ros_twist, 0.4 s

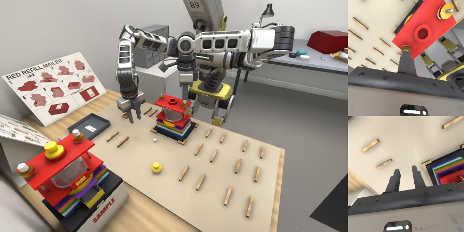R 536 -134 927, 1 0 -100, -97 25 -1, 30. L 421 63 1041, 1 -1 -100, -86 -51 -1, 0. Base. Camera 930 335 1398, -66 -43 -62, -52 85 -3

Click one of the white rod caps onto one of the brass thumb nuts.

right_twist: {linear: {x: 0.000, y: 0.000, z: 0.000}, angular: {x: 0.00, y: 0.00, z: 0.00}}
right_gripper: {position: 0.030}
left_twist: {linear: {x: 0.000, y: 0.000, z: 0.045}, angular: {x: 0.00, y: 0.00, z: 0.00}}
left_gripper: {position: 0.000}
cmd_vel: {linear: {x: 0.000, y: 0.000}, angular: {z: 0.000}}
